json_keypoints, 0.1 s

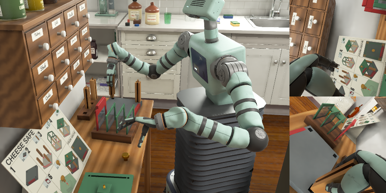R 518 -309 866, 0 0 -100, 49 87 0, 22, tips 13 23 104, 17 56 105, 4 57 105. L 543 351 939, 69 16 -71, -64 58 -50, 81, tips 13 10 103, 18 -89 104, 3 -90 105. Base. Camera 712 1263 1583, -22 -86 -45, -97 24 0
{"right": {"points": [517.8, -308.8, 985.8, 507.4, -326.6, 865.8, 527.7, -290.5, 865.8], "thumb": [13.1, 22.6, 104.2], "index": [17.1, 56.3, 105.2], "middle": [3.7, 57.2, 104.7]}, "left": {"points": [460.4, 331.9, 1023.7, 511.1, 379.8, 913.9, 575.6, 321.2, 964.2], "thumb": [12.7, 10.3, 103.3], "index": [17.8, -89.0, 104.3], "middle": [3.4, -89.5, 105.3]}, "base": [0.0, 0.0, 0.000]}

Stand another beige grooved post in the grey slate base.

{"right": {"points": [519.3, -306.5, 984.3, 511.6, -319.0, 864.4, 524.8, -296.0, 864.1], "thumb": [18.2, 59.7, 84.5], "index": [16.5, 29.3, 92.7], "middle": [4.1, 43.2, 98.8]}, "left": {"points": [460.3, 331.7, 1023.8, 511.0, 379.7, 914.0, 575.5, 321.0, 964.3], "thumb": [12.7, 10.2, 103.3], "middle": [3.4, -89.4, 105.3]}, "base": [0.0, -0.1, 0.000]}
